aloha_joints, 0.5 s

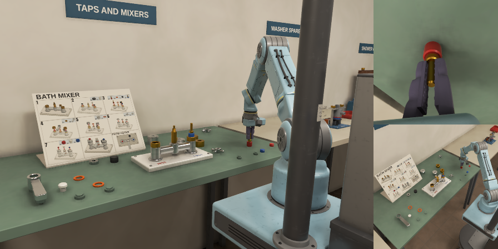R joints 34 48 1 85 -15 54 -37, 553 -322 49, 0 0 -100, 17 99 0, 9. Torso joints 531. Base. Camera -388 697 397, 80 -56 -21, -57 -82 1
[0.588, 0.838, 0.015, 1.491, -0.266, 0.948, -0.646, 0.12, 0.531, 0.000, 0.000, 0.000]

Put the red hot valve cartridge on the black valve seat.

[0.511, 0.699, 0.014, 1.566, -0.284, 1.024, -0.608, 0.00, 0.531, 0.000, 0.000, 0.000]
